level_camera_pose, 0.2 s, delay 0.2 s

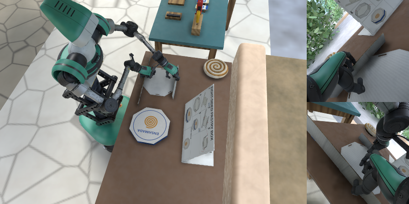R -106 1376 1079, 6 100 1, 99 -6 15, 29, tips 15 17 107, 16 79 107, 6 44 74, -10 40 66, -22 39 60. L 83 1377 1043, 17 98 -10, -84 20 50, 28, tips 16 -15 107, 16 -74 108, 6 -44 74, -10 -40 66, -21 -39 59. Base. Camera 1405, -4 85 53, 100 5 0
R474844520506600501599494515029t500500500i500500500m500500500r500500500l500500500 L521844511517598490416520550028t500500500i500500500m500500500r500500500l500500500 B500500500

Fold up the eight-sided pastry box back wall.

R465844521495600500599505515029t500499500m500499500r500500499 L528843509517598490416520550030t500499500i500497499
